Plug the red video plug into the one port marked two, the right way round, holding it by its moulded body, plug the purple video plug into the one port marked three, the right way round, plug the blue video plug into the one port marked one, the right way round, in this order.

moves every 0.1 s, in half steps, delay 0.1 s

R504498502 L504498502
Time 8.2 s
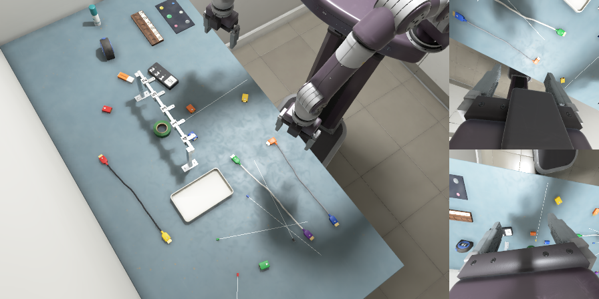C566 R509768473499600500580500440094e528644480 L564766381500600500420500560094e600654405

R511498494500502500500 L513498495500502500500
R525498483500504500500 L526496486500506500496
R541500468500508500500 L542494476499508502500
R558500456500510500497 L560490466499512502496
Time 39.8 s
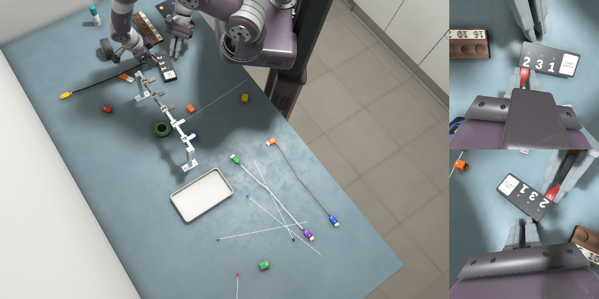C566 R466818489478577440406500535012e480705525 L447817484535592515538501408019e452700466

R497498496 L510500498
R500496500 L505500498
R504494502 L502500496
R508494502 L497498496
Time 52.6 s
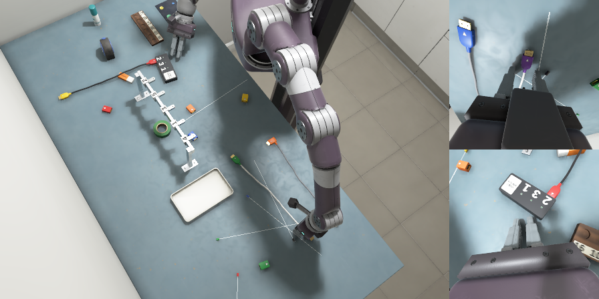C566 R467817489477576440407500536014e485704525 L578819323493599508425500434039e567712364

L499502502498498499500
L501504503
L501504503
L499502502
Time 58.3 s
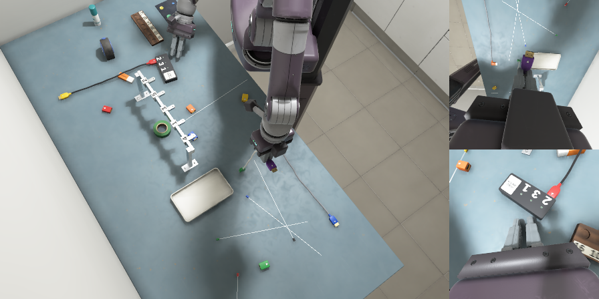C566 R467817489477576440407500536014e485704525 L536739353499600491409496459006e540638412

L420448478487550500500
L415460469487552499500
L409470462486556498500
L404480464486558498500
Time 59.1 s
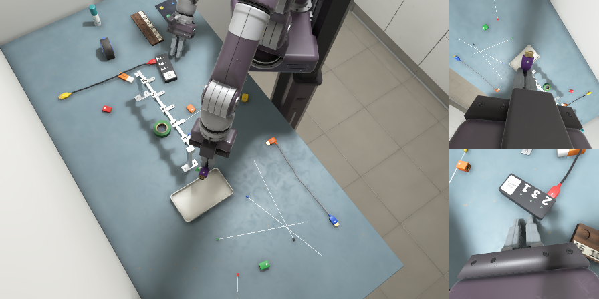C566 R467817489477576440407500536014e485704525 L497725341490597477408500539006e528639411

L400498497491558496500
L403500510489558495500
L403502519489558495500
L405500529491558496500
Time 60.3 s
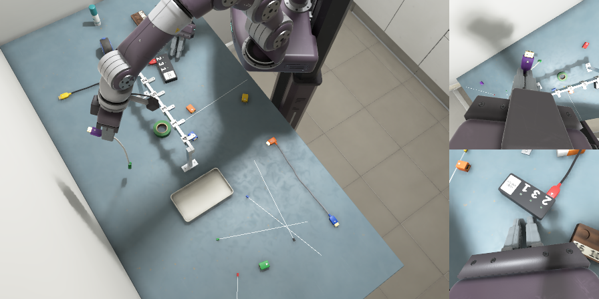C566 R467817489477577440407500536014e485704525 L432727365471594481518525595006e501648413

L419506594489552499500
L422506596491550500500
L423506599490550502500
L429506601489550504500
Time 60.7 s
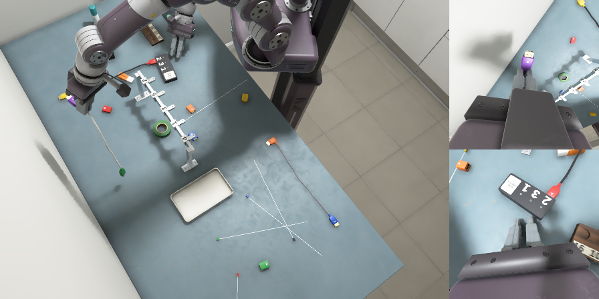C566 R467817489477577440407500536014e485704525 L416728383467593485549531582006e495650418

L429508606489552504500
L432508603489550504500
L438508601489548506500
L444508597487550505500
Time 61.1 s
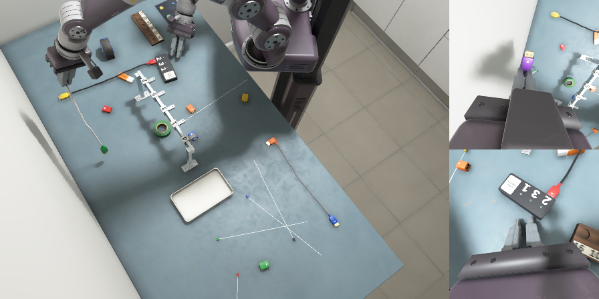C566 R467817489477576440407500536014e485704525 L400730405461591490575538555006e487655425

L448508593484552506500
L454508585484552506500
L460510581482552505500
L469510572480552504500
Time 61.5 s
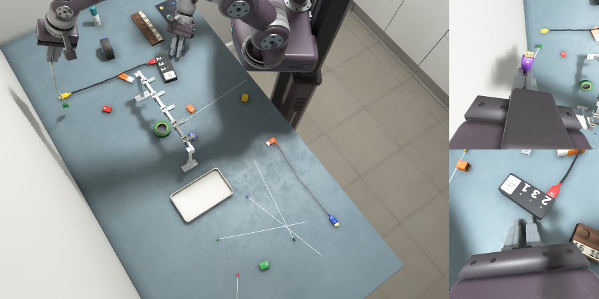C566 R467817490477576440407500536014e485704525 L388732425456590496588544518006e480660433

L476510562479554503500
L485512551477554502500
L492512540478554501500
L501514531478552499500
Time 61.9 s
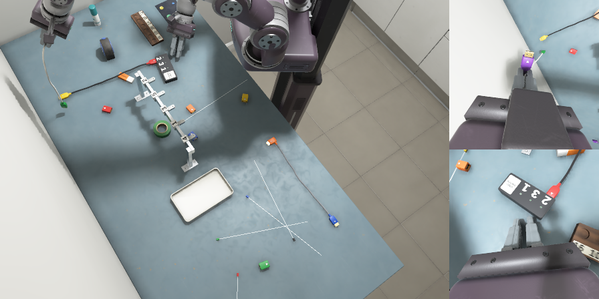C566 R467817490477576440407500536014e485704525 L382735439453588500586545474006e476665438

L508514526476550500500
L512514517477548498500
L513510510481542498500
L515510507484538497500
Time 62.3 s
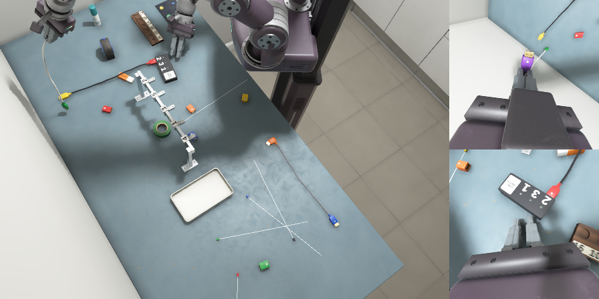C566 R467817490477576440407500536014e485704525 L383738445455589502569536437006e476666441

L516508503485532495500
L515506500486526496500
L513506500490522498500
L512504499493516497500
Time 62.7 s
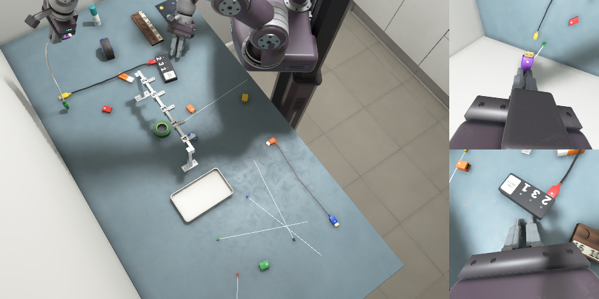C566 R467817490477576440407500536014e485704525 L386741445458591502551525417006e476666441

L510502498495510497500
L505500498498506499500
hold
hold
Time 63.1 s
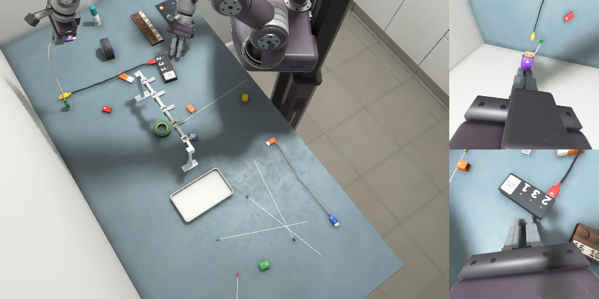C566 R467817490477576440407500536014e485704525 L387742445460592502543521412006e476666441

hold
hold
L504498500
L507498499
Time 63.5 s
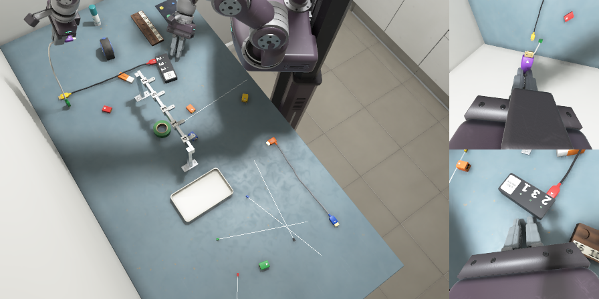C566 R467817490477576440407500536014e485704525 L387742445460592502543521412006e476666441

hold
hold
hold
hold
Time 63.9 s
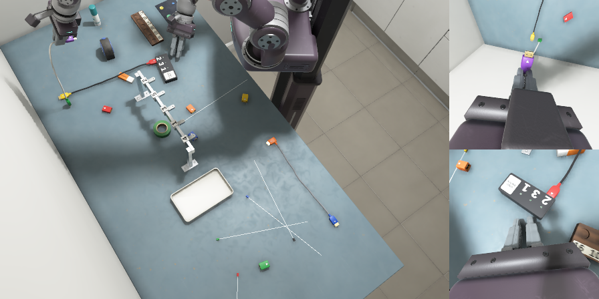C566 R467817490477576440407500536014e485704525 L388742445460592502543521412006e476665441

hold
hold
hold
hold
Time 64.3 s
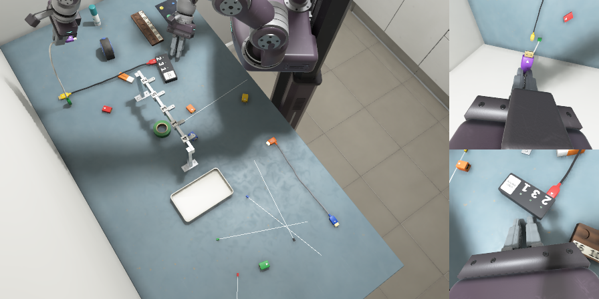C566 R467817490477576440407500536014e485704525 L388742445460592502543521412006e476665441

hold
hold
hold
hold
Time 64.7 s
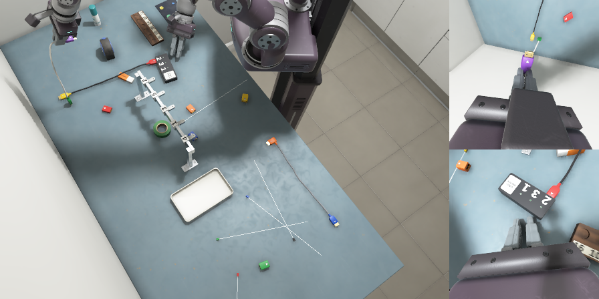C566 R467817490477576440407500536014e485704525 L388742445460592502543521412006e476665441

hold
hold
hold
hold
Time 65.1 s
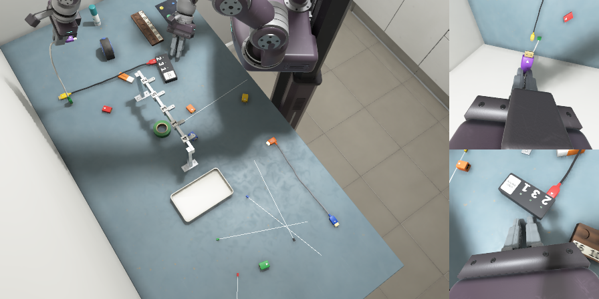C566 R467817490477576440407500536014e485704525 L388742445460592502543521412006e476665441

hold
hold
hold
hold
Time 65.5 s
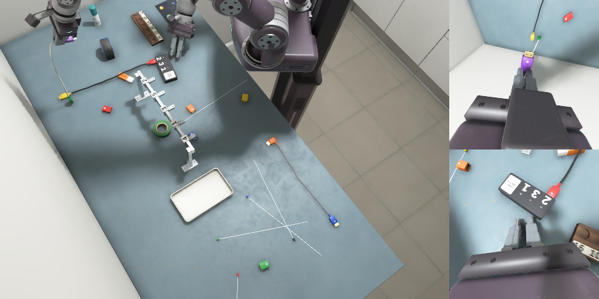C566 R467817490477576440407500536014e485704525 L388742445460592502543521412006e476665441

hold
hold
hold
hold
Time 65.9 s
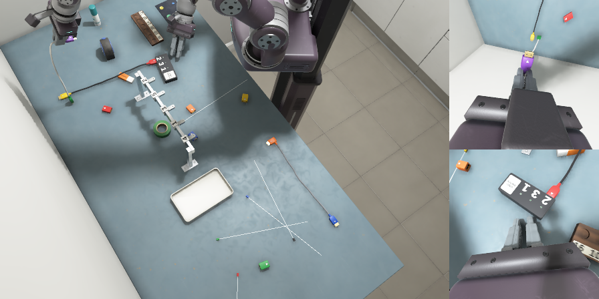C566 R467817490477576440407500536014e485704525 L388742445460592502543521412006e476665441

R510494487497502501500 L511510505498500499500
R516490474494502504500 L520524509497502496500
R516490474494502504500 L531536514498502495500
R514492480495500502500 L539550520499502493500
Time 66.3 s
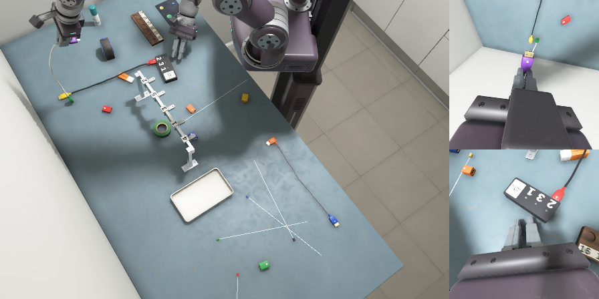C566 R469816486475574438407500537014e486704523 L390745446461592501543519412006e477665441

R507496490497500501500 L547564526497502492500
L555576530496502489500
R502498501 L560580532495502487500
L560580532497502488500
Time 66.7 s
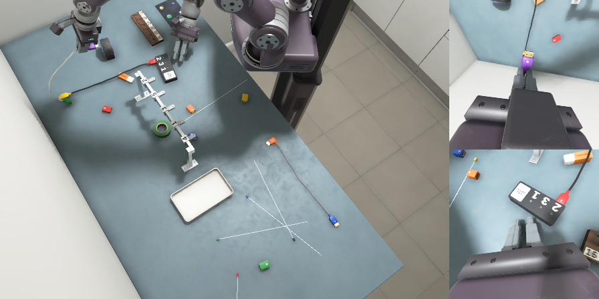C566 R470816484474573437407500538014e487704521 L401761452468595500543514411006e477667445

L559578530497502488500
L559580530497504488500
L561582531497504488500
L558578531498502490500
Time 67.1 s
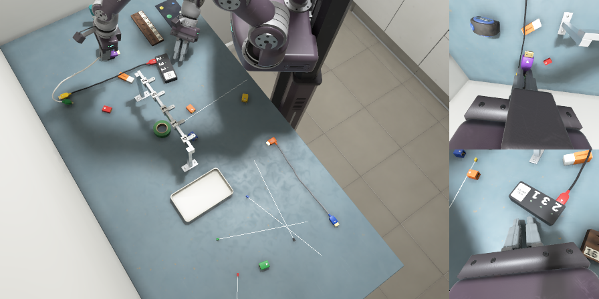C566 R470815484474573437407500538014e487704521 L414780459478597498541507409006e475673450

L558578531498502490500
L559578530497504488500
L552572526498504490500
L546566524499502493500
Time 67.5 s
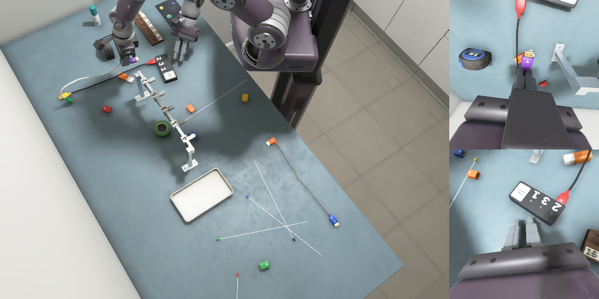C566 R470815484474573437407500538014e487704521 L426798466486599495540501408006e473682457

L539558520501500494500
L533550515500500496500
L527542513
L521534512
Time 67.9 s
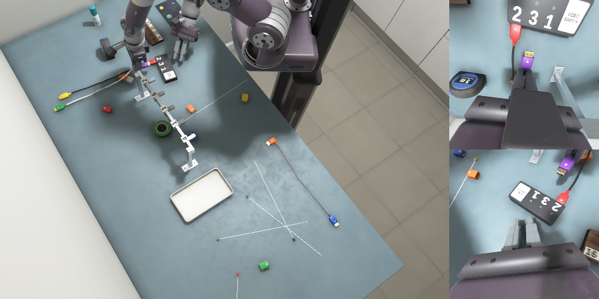C566 R470815484474573437407500538014e487704521 L434811470490599495539499408006e472692461

L516524508
L512518503
L506510501
hold
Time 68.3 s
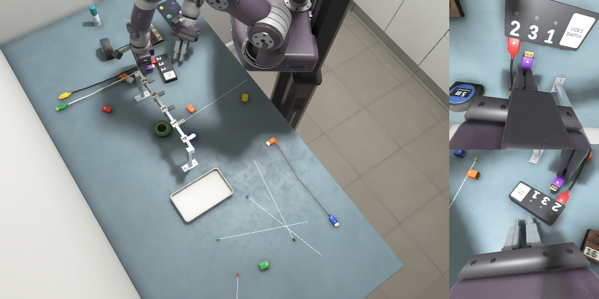C566 R470815484474573437407500538014e487704521 L437816471490599495539499408006e472697463

hold
hold
hold
hold
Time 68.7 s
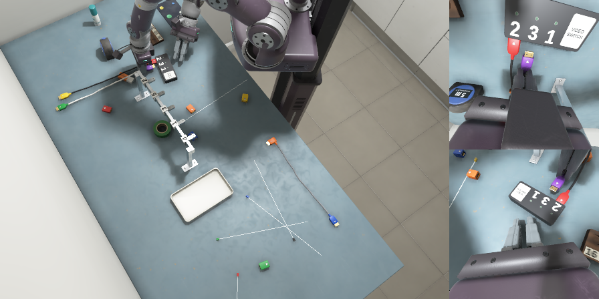C566 R470815484474573437407500538014e487704521 L437816472490599495539499408006e472697463

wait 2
R499502497 L505500503
R495504496503500499500 L507504503500502500500
R493506497505500498500 L507506503
R494506495505500498500 L507506503
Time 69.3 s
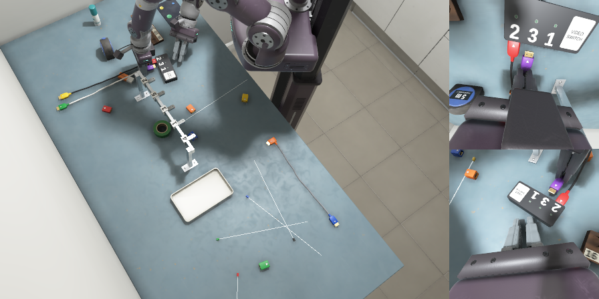C566 R469816484475574438407500538014e487704521 L437817472490599495539499408006e472697464

R495506496504500497500 L509506504500502500500
R495504497503500499500 L509504504
R496502498503500499500
hold
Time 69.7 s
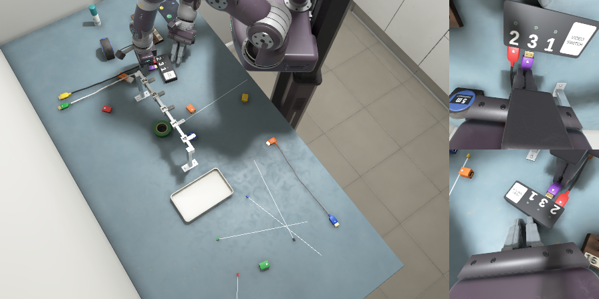C566 R467818483476576440407500538014e486705519 L438819473490599495538499407006e472698465

hold
hold
hold
hold
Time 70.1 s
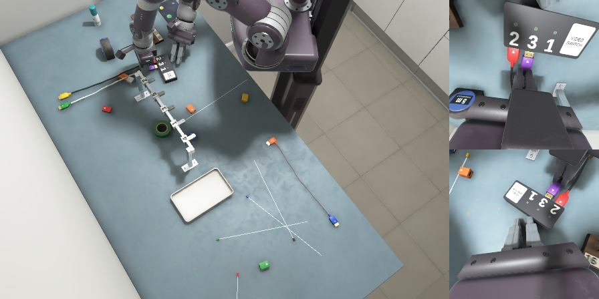C566 R467818483476577440407500538014e486705519 L438819473490599495538499407006e472699465

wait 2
L503500499
L504502500
L506502501
L506500501
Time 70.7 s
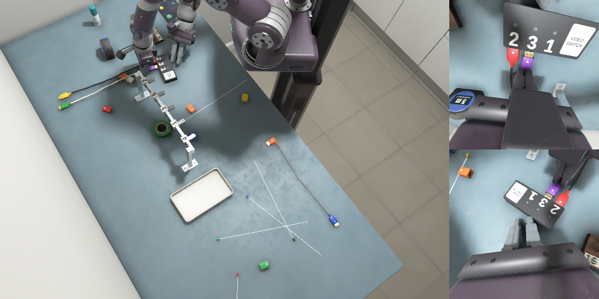C566 R468818483476577440407500538014e486705519 L439819473490599495538499407006e472699465

L506498501
L506498501
L506500501
hold
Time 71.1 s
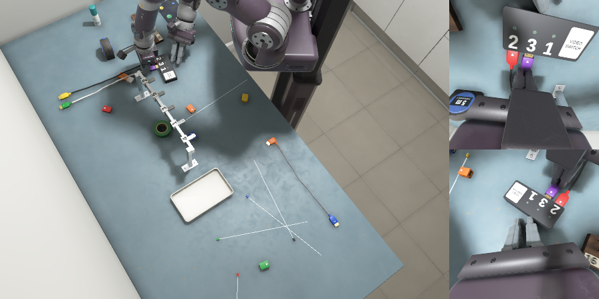C566 R468818483476577440407501538014e486705519 L440819473490599495538499407006e472699465

L508500502
L510500502
L512500503
L514500504
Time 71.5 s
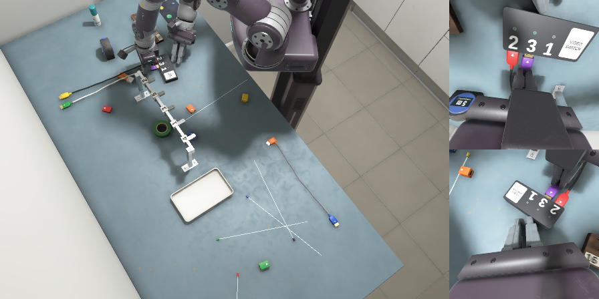C566 R468818483476577440407501538014e486705519 L440819474490599495538499407006e473699465

hold
hold
hold
hold
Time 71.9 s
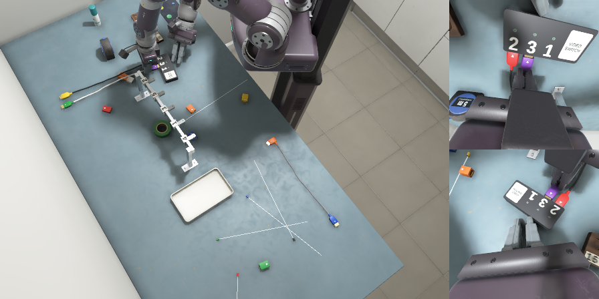C566 R468818483477577440407501537014e486705519 L441819474489599495538499407006e473698466

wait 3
R493500497 L510500502
L513498501
R491500496 L514500502
R490502493 L516500503501500498500
L516500503
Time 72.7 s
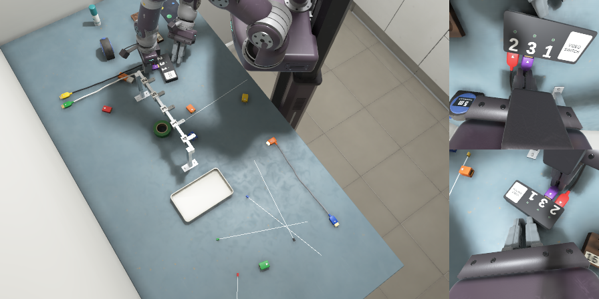C566 R468818483477577440407501537013e486705519 L441819474489599495538500407006e474698466

R488502492 L518500504
R485502493 L520500505
R485504493 L519502502
L519502502
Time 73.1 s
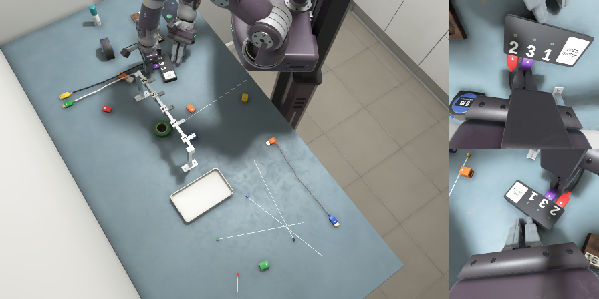C566 R468818483477577440407501537013e486705519 L442819475488599495538500407006e474698467

hold
hold
R492502494 L515502500
R495500496 L512502499
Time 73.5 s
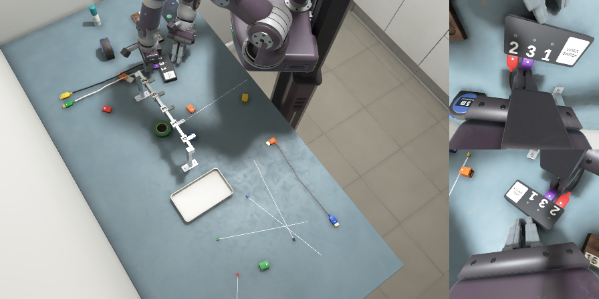C566 R468818483477576440407501537012e486705519 L442819475487599495537500407006e475698467

R499498497 L508502497
R501496498 L504500495
R504494502 L501500494
R507494503 L495498496
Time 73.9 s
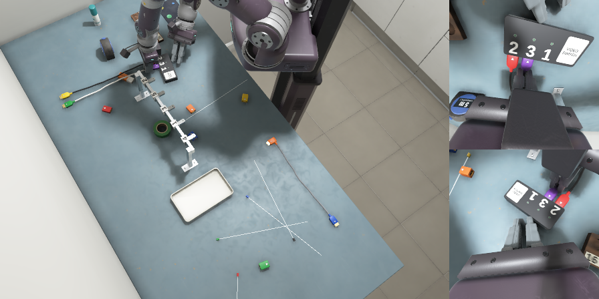C566 R468818483476577440407501537014e486705519 L442819475490599495538500407006e474698466

R508496502
hold
hold
hold
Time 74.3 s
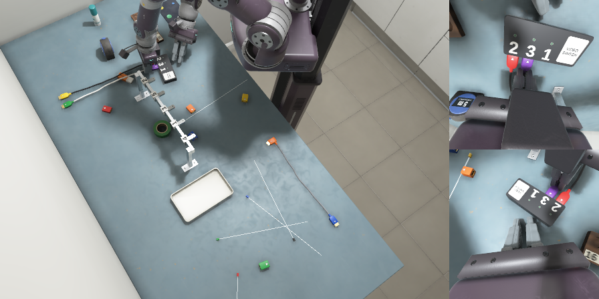C566 R469817483476576440407500538014e487704519 L441819474490599495538499407006e473698466

hold
L503498499500500500510
hold
hold
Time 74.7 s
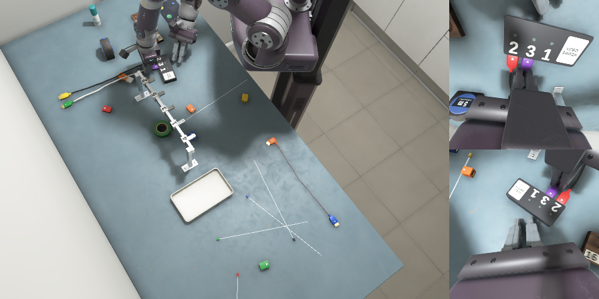C566 R469817483476577440407500538014e487704519 L441819474490599495538499407016e473698466

hold
hold
hold
L503480499
L503458499
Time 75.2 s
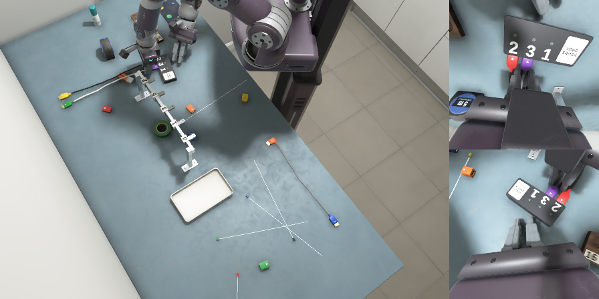C566 R469817483476577440407501538014e487704519 L441818474490599495538499407016e473698466

L502436501501498498500
L499418502502494496500
L494396499503488495500
L489378495506478492503
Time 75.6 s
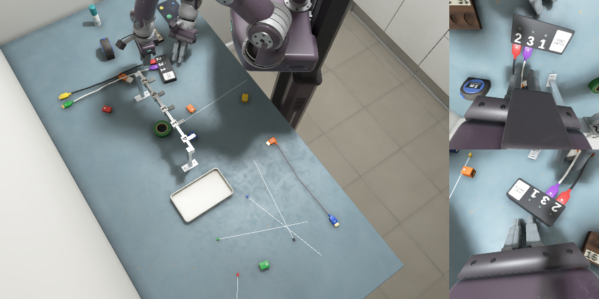C566 R469817483476576440407501538014e487704519 L441803474491600496541500409016e475686465

L491378481507464490500
L495390463507450490500
L499422445504442491500
L503452431503436493500
